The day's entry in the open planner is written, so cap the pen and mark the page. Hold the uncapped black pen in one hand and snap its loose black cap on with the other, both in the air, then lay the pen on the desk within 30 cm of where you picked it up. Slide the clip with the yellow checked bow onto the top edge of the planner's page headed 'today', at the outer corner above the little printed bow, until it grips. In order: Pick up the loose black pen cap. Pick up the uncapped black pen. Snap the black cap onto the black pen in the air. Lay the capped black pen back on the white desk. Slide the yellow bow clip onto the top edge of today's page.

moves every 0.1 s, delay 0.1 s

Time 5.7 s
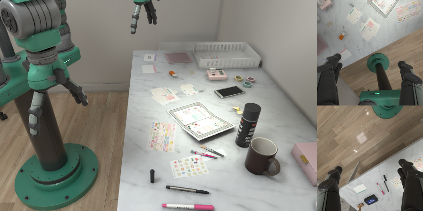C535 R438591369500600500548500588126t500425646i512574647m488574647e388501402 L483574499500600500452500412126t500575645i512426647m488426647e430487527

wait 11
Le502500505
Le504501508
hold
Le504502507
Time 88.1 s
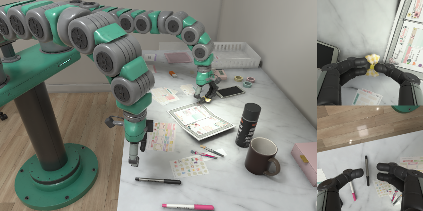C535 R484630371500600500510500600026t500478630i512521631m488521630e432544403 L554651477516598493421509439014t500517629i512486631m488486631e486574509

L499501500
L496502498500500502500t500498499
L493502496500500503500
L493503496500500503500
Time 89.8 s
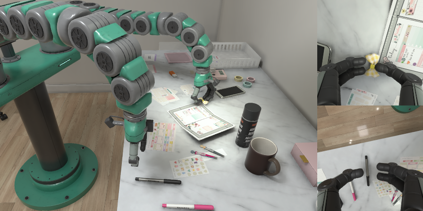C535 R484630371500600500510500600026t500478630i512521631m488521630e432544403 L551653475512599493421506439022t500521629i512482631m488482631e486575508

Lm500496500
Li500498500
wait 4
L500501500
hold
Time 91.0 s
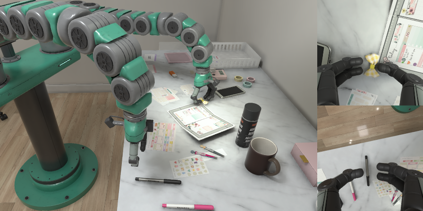C535 R484630371500600500510500600026t500478630i512521631m488521630e432544403 L551653475512599493421506439029t500523629i512478631m488478631e486575508

hold
L500500500
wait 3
L500499500
hold
L500499500
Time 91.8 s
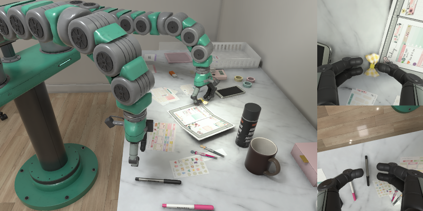C535 R484630371500600500510500600026t500478630i512521631m488521630e432544403 L551652475512599493421506439029t500524630i512478631m488478631e486575508

L500498500t500499500
hold
hold
hold
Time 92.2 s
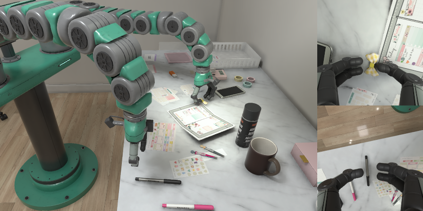C535 R484630371500600500510500600026t500478630i512521631m488521630e432544403 L551652475512599493421506439028t500523630i512478631m488478631e486574508

L500502500
L500503500
hold
hold
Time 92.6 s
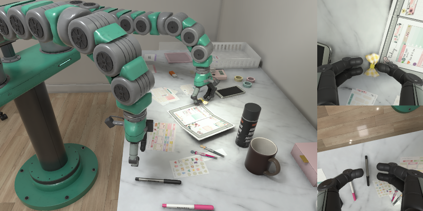C535 R484630371500600500510500600026t500478630i512521631m488521630e432544403 L551653475512599493421506439028t500523630i512478631m488478631e486575508

hold
Lt500496500i500505500m500505500
hold
Lt500496500i500505500m500505500
Lt500497500i500505500m500505500
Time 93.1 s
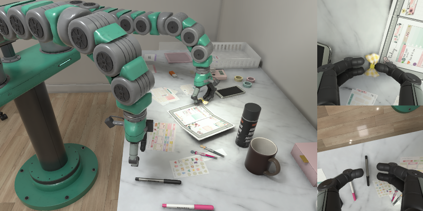C535 R484630371500600500510500600026t500478630i512521631m488521630e432544403 L551653475512599493421506439021t500520630i512481631m488481631e486575508

Lt500497500i500505500m500505500
Lt500497500i500505500m500505500
Lt500497500i500505500m500505500
Lt500496500i500505500m500505500
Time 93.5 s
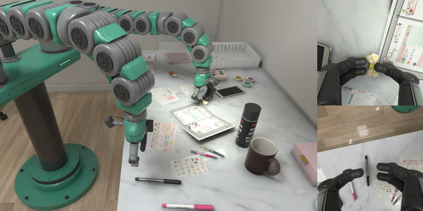C535 R484630371500600500510500600026t500478630i512521631m488521630e432544403 L551653475512599493421506439012t500516630i512487631m488487631e486575508

Lt500496500i500505500m500500499
Lt500501500i500505500m500499500
Li500505500
Lt500499499i500502500
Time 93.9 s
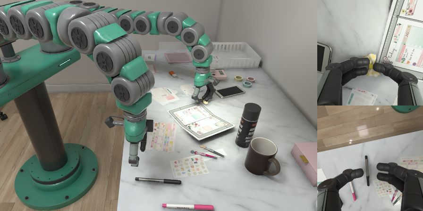C535 R484630371500600500510500600026t500478630i512521631m488521630e432544403 L551652475512599493421506439008t500515630i512492630m488488631e486575508

Lt500496498i500500499m500502499
Lt500495497i500500499m500503498
Lt500495498
Li500501500m500503499
hold
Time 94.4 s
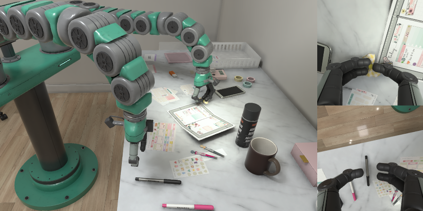C535 R484630371500600500510500600026t500478630i512521631m488521630e432544402 L551653475512599493421506439005t500513629i512493629m488489630e486575508

hold
hold
Lt500499500i500500502
hold
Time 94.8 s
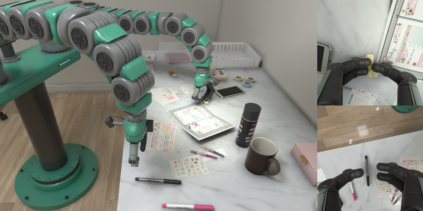C535 R484630371500600500510500600026t500478630i512521631m488521630e432544403 L551653475512599493421506439003t500512629i512494628m488489630e486575508

hold
Li500499500m500501499
Lt500500499i500500499m500499500
Lt500501500i500499500
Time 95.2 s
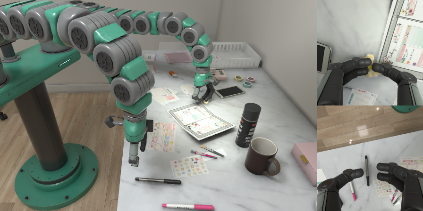C535 R484630371500600500510500600026t500478630i512521631m488521630e432544403 L551652475512599493421506439003t500512629i512495629m488489631e486575508

Lt500502500i500498500m500498500
Lt500503500i500496500m500497500
Lt500504500i500495501m500496500
Lt500508500i500486501m500492500
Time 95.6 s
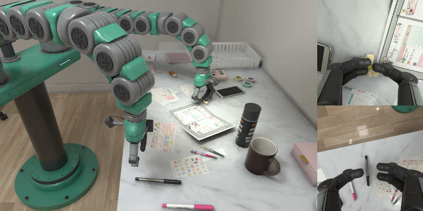C535 R484630371500600500510500600026t500478630i512521631m488521630e432544403 L551653475512599493421506439007t500514629i512493628m488487631e486575508

Lt500508500i500484502m500492500
Li500488502
hold
Li500499501
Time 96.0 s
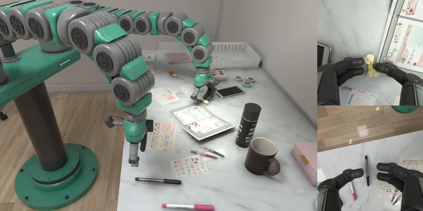C535 R484630371500600500510500600026t500478630i512521631m488521630e432544403 L551653475512599493421506439026t500522629i512478630m488479631e486575508

Lm500499500
hold
hold
hold
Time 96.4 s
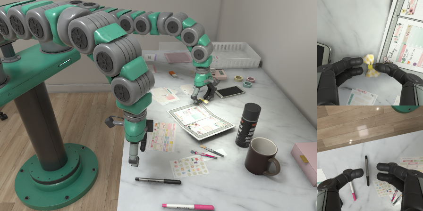C535 R484630371500600500510500600026t500478630i512521631m488521630e432544403 L551653475512599493421506439028t500523629i512478631m488478631e486575508

hold
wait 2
L500498500500499501500
L500496500499497501500
L500496500498493501500
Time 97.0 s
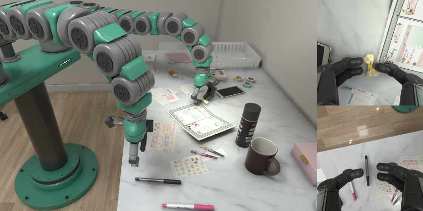C535 R484630371500600500510500600026t500478630i512521631m488521630e432544403 L551653475511599493421505438028t500523629i512478631m488478631e486576508

L500497501497490503500
L500499502496487504500
L500501502496486504500
L499500500496487503500
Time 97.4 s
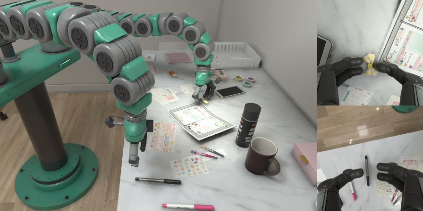C535 R484630371500600500510500600026t500478630i512521631m488521630e432544403 L550651476509599490432498426028t500523629i512478631m488478631e487579509

L499501501497489503500
L499502501498492502500
L500504501499496501500
L500502500
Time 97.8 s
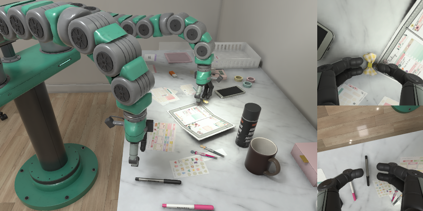C535 R484630371500600500510500600026t500478630i512521631m488521630e432544403 L550652476507599487443493418028t500523629i512478631m488478631e488578510

hold
hold
hold
L500501500
L500502500
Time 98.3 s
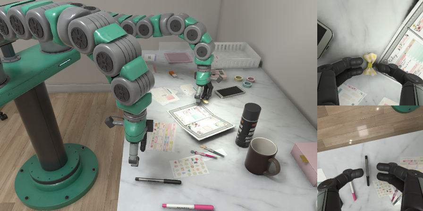C535 R484630371500600500510500600026t500478630i512521631m488521630e432544403 L550653476507599487444493417028t500523629i512478631m488478631e488579510

L500502500
L500502501
hold
L500501500
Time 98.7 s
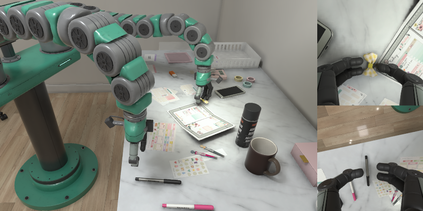C535 R484630371500600500510500600026t500478630i512521631m488521630e432544403 L550653476507599487444493417027t500523629i512478631m488478630e488579510

hold
hold
hold
Lt500495501i500505500m500504501
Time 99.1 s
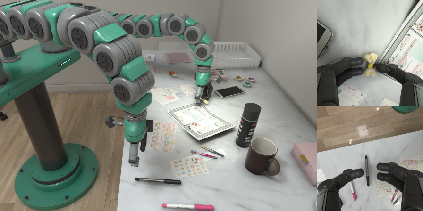C535 R484630371500600500510500600026t500478630i512521631m488521630e432544403 L550653476507599487444493417027t500523629i512478631m488478630e488579510

hold
Li500505500m500504501
Lt500497500i500505500m500499500
Lt500497500i500505500m500499500
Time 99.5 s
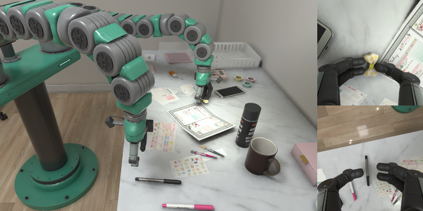C535 R484630371500600500510500600026t500478630i512521631m488521630e432544403 L550653476507599487444493417018t500518630i512483631m488482631e488579510

Li500505500
Lt500497500i500503499
Lt500501500i500501499m500502500
Lt500499499i500502498m500503499
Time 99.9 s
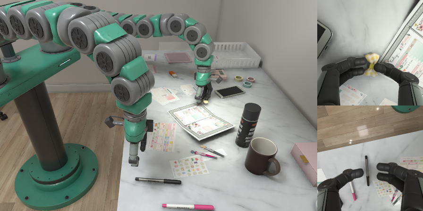C535 R484630371500600500510500600026t500478630i512521631m488521630e432544403 L550653476507599487444493417015t500516629i512486631m488481630e488579510

hold
Li500503498m500503499
Lt500498499i500503499
hold
hold
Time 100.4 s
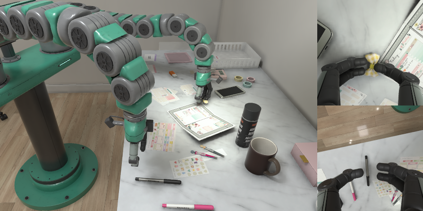C535 R484630371500600500510500600026t500478630i512521631m488521630e432544403 L550653476507599487444493417014t500516629i512486631m488483630e488579510

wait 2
Lt500499500i500502500m500501500
Lt500499500i500501500m500500501
Lt500501500i500499500m500499500
Lt500502500i500498500m500498500
Lt500503500i500497500m500497500
Lt500503500i500496500m500496500
Lt500506500i500493500m500494500
